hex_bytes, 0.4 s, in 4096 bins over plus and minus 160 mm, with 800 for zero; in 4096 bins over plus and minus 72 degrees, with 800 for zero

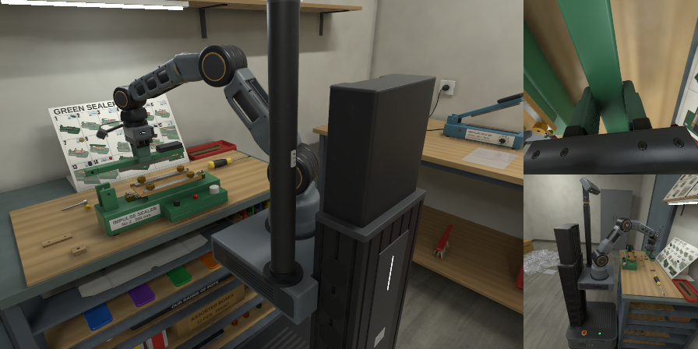R -391 342 968, 3 100 -3, -64 4 77, 32. Base. Camera 467, -1 39 92, 100 2 0

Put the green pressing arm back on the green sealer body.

84434A69486B7FC7F2C45800800800
